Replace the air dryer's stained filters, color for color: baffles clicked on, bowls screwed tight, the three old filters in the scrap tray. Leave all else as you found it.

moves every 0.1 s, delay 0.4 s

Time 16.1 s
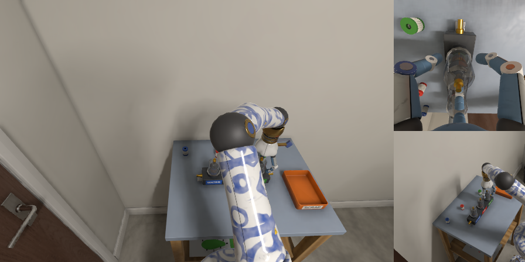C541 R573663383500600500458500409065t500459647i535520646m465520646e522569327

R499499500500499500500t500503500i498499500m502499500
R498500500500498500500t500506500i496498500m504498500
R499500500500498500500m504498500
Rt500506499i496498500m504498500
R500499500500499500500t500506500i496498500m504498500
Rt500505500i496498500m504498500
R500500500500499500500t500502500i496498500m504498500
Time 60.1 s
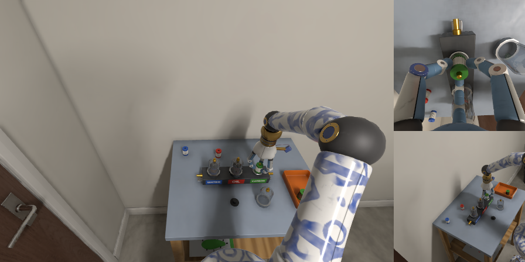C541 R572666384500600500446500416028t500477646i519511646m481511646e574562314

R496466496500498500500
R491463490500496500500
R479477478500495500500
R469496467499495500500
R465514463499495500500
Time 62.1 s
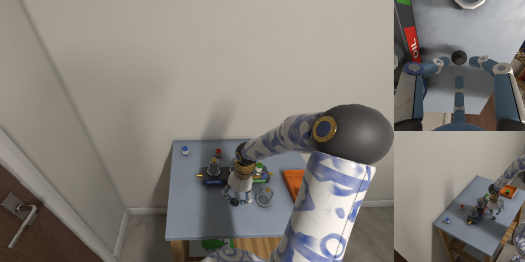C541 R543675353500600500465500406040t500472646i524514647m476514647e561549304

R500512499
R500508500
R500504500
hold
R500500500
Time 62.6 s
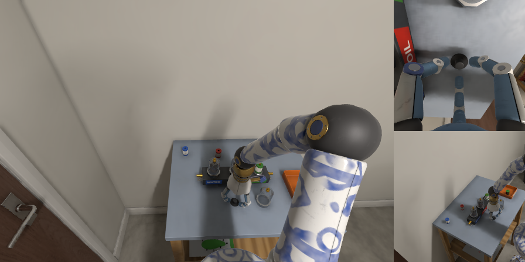C541 R543681353500600500465500406040t500472646i524514647m476514647e561552309

hold
Rt500502500i498499500m503499500
Rt500504500i496498500m505498500
hold
Rt500504500i496497500m505497500
Rt500504500i496497500m504497500
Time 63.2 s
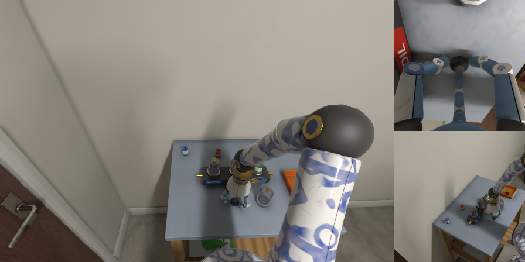C541 R543683353500600500465500406039t500472646i524514647m476513647e561553310

Rt500504500i496497500m504497500
Rt500504501i495498500m505497500
Rt500504501i495498500m505497500
Rt500505500i495498500m505497500
Rt500506500i495497500m505497500
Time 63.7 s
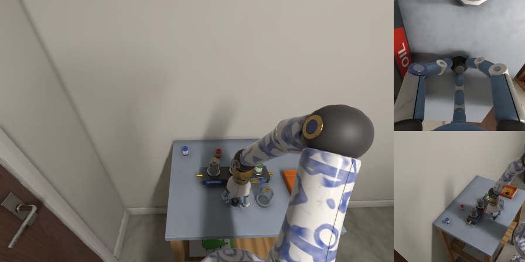C541 R543683353500600500465500406025t500479646i518510647m483510647e561553310

Rt500506500i498498500m501500500
Rt500507497i491495495m509495495
Rt500518489i476486483m525486482
Rt500528480i465479468m536479467
Rt500530478i463478465m537479464
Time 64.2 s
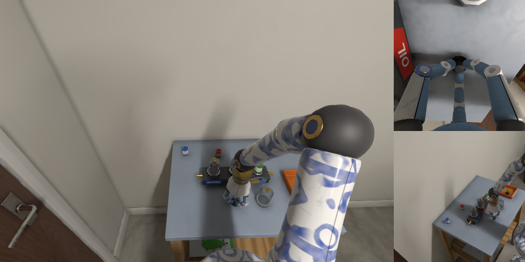C541 R543683353500600500465500406014t500484648i513508648m487507648e561553310

Rm536479465
hold
Rt500526482i466478469m534481469
Rt500521487i472481477m529484477
R500498500t500520488i473482478m527485479
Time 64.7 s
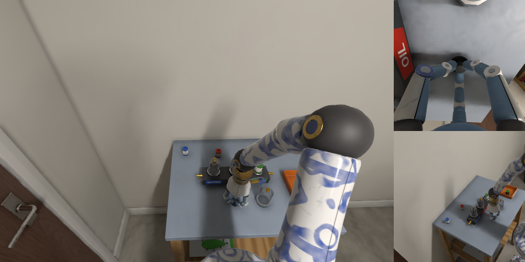C541 R543683353500600500465500406010t500487645i511508646m490506646e561553310

R501489501500502500500
R502478502500503500500
R506466506500504500500
R511459512500504500500t500522487i471481476m529484477
R518458519500504500500t500525484i468480472m532482473
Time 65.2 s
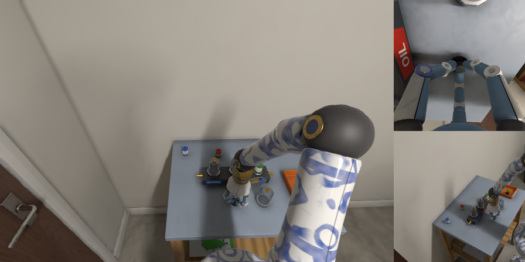C541 R543681353500600500464500407011t500486646i512508646m490506646e561552309

R523460525500504500500t500528481i465478467m535481468
R528465529499505501500t500529480i464477465m536480466
R531471533499505501500
R534477535500505500500
R534481536500505499500
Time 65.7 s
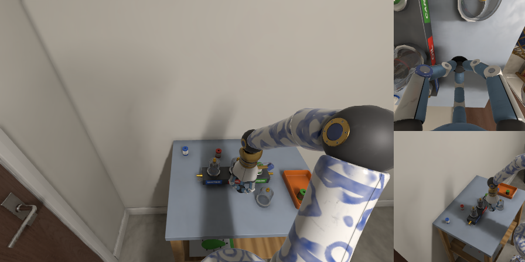C541 R550661360500600501458501409010t500486645i512508646m490506646e563546299

R532490534500505499500
R529500531500504500500
R520510521501504500500
R510514510501503499500
R503510503501502499500
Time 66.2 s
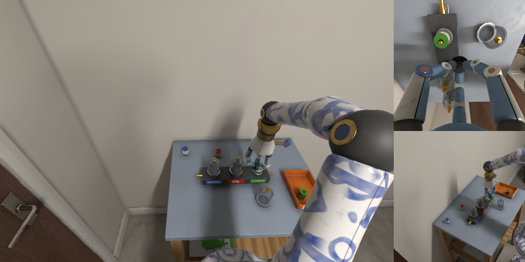C541 R567650378500600499449499414010t500486645i512508646m490506646e569552305

R500504501
hold
hold
hold
R500502500
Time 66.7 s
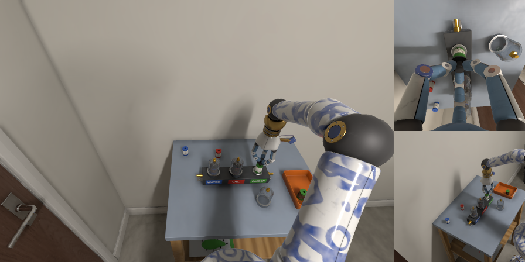C541 R573654384500600500445500416010t500486645i512508646m490506646e572557310

R499504500
R499506499
R499506499
R500506500
R500505500
R500505500
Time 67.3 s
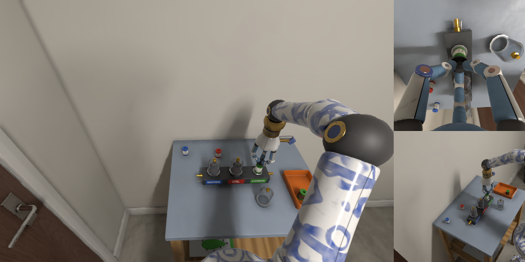C541 R572655384500600500445500416010t500486645i512508646m490506646e572558310

R500505500
R500505500t500527482i466478467m534482470
Rt500524485i469479472m531484474
Rt500525484i468479471m532483473
Rt500528482i466478467m535482469
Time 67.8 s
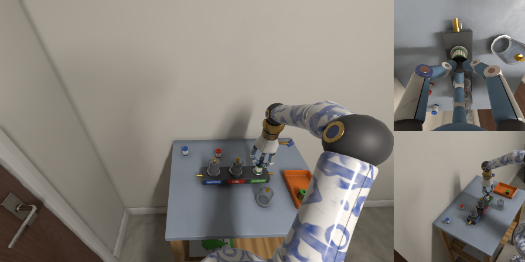C541 R572659384500600500446500416010t500486645i512508646m490506646e573559311

Rt500529480i464477465m536481467
R500503500
R500506500
R500508500
R501511500
R501513500
R501513499t500529480i465478467m535479466
R501515500
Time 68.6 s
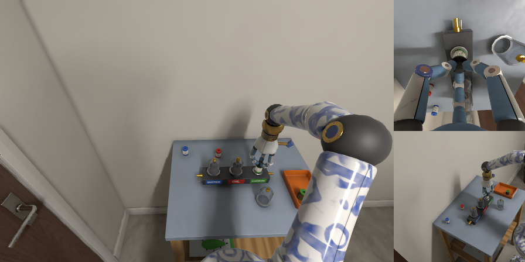C541 R572659384500600501446501416010t500486645i511508646m490506646e573559312

hold
hold
R501510500
R501505499
R501501499
R501498500
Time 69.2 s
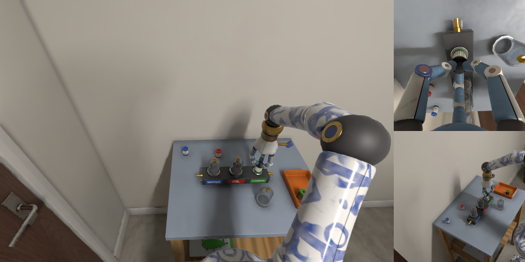C541 R572660385501600501446501416010t500487645i511508645m490506645e573559312

R501497500
hold
hold
R500500500
hold
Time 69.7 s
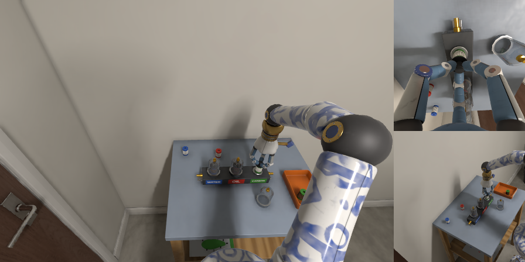C541 R572659384500600500446500416010t500486645i511508645m490506645e573559311

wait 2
R501499499500499500500t500519489i476485483m524486483
R501498499500498500500t500503499i495497498m505497498
Rt500499500i501500500m500501500
R501499500500500500500t500499499i501501499m500501499
R500499500500501500500t500499499i501501499m500501499
Rt500498499i501501499m499501499
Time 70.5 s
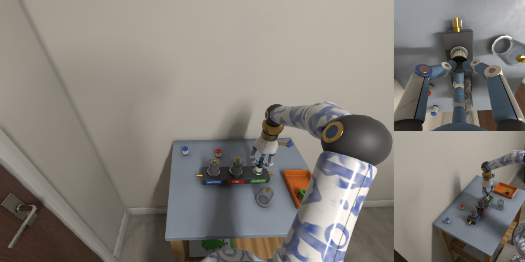C541 R572659383500600500447500415012t500485646i512508646m489506646e573559311

R500499500500501500500t500492500i507503500m492505499
Rt500486501i512506501m485509500
R500498500500501500500t500482501i516508501m483510500
R500495500t500485501i514508501m486508501
R500491500
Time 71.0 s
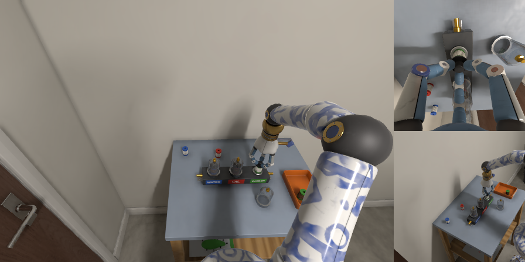C541 R572659384500600500446500416020t500481645i515510645m485508646e573559311

R500488498i505503500
R500488488500501500500t500499500
R501490476500502500500m499501500
R502495462500503500500i501500500
R502500452499503500500
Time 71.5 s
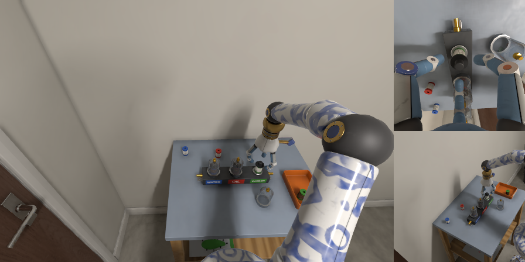C541 R572655383500600500445500416060t500461646i532519647m467519646e572557310

R502504450499503501500
R501507454499503501500
R501509466499503500500
R501510478499503500500
R501506491
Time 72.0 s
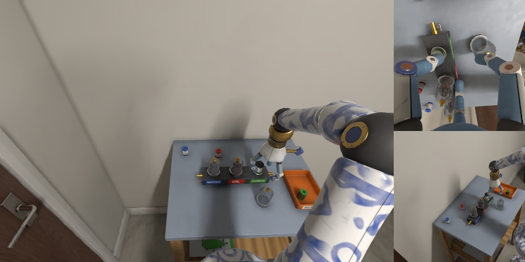C541 R573654364500600501442501419062t500461646i534520646m466520646e569547295

R500502497
R500500500500500500500
hold
R500502500
R499510499
